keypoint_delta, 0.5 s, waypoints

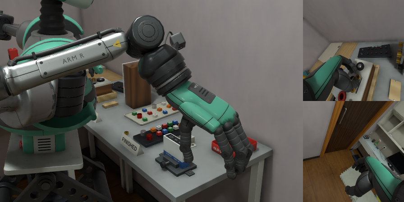R 87 302 473, 1 100 -1, 92 -1 -40, 60, tips 15 9 124, 21 84 125, 4 84 125, -12 85 122, -27 87 109. L -296 503 1575, 9 100 1, -11 2 -99, 24, tips 15 -27 124, 24 -66 125, 7 -67 125, -10 -41 66, -22 -39 60. Base. Camera 645, -1 39 92, 100 3 0

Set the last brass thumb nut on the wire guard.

R499499499497500503505500499t500499500i500500500m500500500r500500500l500500500 L516500491500499494500501502t500500500i500500500m500499500r500501501l500501500 B495511505
